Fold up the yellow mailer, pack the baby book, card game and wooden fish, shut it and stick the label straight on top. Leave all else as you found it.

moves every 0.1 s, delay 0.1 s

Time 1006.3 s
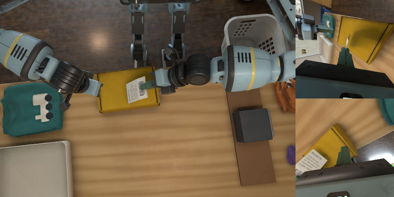C582 R451706288514599501405513530000e379638328 L489695291425565490565576509000e603642295

L478519507500499501500e480523495
L498523504
L512524503
L517523502
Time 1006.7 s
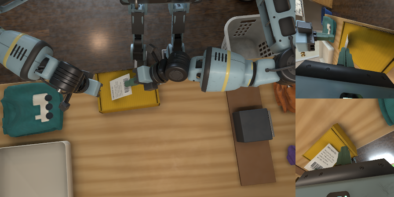C582 R451706288514599502405513530000e379637328 L482703293424565490564576509000e600652295

L514524502e513514506
L509523501
L506521500
L503513500
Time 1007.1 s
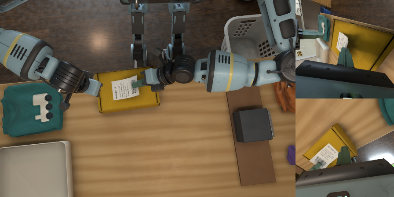C582 R451706288514599501405513530000e379637328 L487713294424564490564576509000e604658297

hold
hold
hold
R515506502
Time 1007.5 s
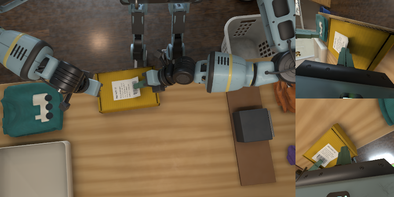C582 R451706288514599501405513530000e379637328 L487715294424564490564576509000e604659297

R529513504
R535515504e521502471
R533515504e521502473
R528514504e520504477
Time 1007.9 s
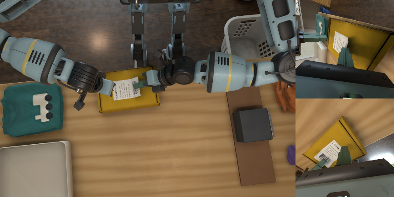C582 R463711290513599502405512530000e385638320 L487715294424564490564576509000e604659297

R521515504
R512514502
R504512500
R500508500
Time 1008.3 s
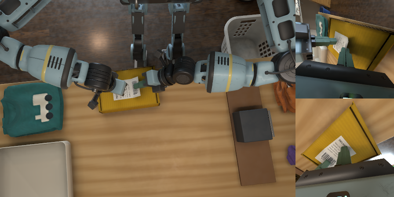C582 R470717291513599501405512530000e392641312 L488715294424565490564576509001e604659297

R499507500
hold
hold
L500499500500501501515
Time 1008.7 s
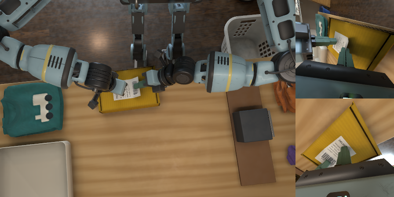C582 R470717291514599501405513530000e392641312 L488715294424565489564576509001e604659297

hold
L500499500500500500500
hold
hold
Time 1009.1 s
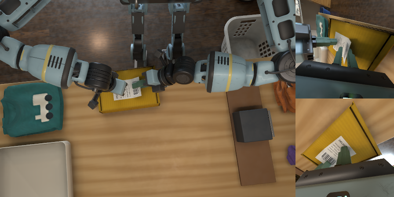C582 R470717291514599501405513530000e392641312 L488714295424564490564577508016e604659297

hold
L505496499
L515488501
R499502500 L527483501500500500515e526479507
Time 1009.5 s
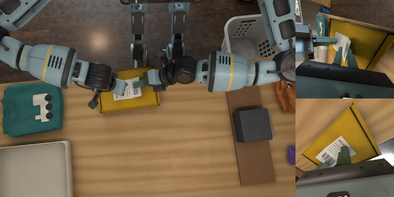C582 R470717291514599501405513530000e392641312 L490712295424564490564577509016e607657298

R499495500 L535483499e533474511
R509491501 L541485497500500500534e536471515
R527491504 L544488497e538470519
R530500505 L547489496500501500525e538466523
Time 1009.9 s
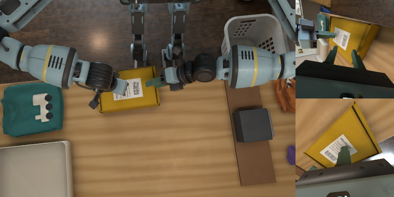C582 R475715292514599502405513530000e396640309 L507706294424564489564577509051e622646304

R517512502 L547489496e533462525
R503515500 L535491497e523468520
R499508500 L516495498e508482509
R499502500 Le500497501
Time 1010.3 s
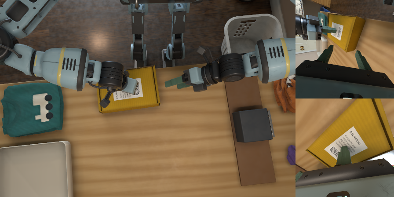C582 R480717292514599501405513530000e399641305 L522702293424564489563577508070e632634312

R499495500
R509491502
R527491504 L500500500500499500500
R530500504
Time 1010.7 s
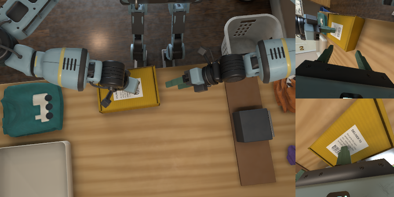C582 R485714293514599502405513530000e403640302 L522702292424564489564577509070e632634312

R516513502e516505490
R503516500 L499500500
R499509500
hold
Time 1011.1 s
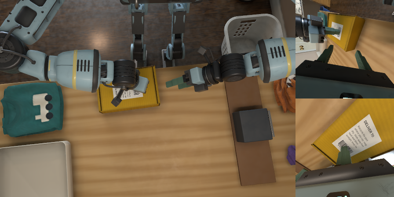C582 R489717293514599501405513530000e408642300 L522702293424564489564577509070e633635313

hold
hold
hold
R494490500501500500510
R486474500501500500517
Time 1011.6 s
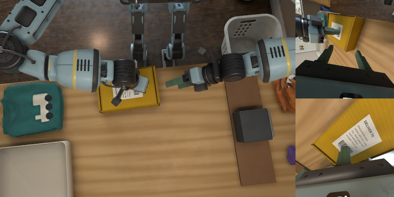C582 R489717293514599501405513530000e407641300 L522702293424564489563577509070e633635313

R473471499
R461481500500500500518
R454487499e461492534
R454488498501500500514e464493536
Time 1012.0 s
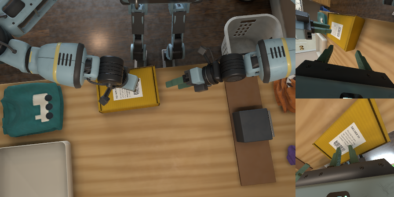C582 R476707293514599501405513530030e393636312 L522702292424564489563577509070e633635313

R454489498e468497537
R454489498500500500513e469500540
R454489499e472502541
R454488498500500501513e478502538
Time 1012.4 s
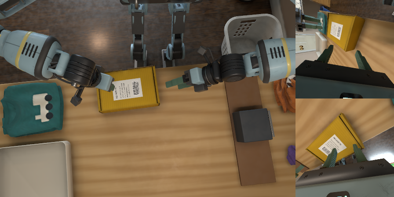C582 R456702292514599501405513530056e379636329 L522702292424564489563577509070e633635313

R455489498e480502537
R458490498
R474495500
R491497500500500500500
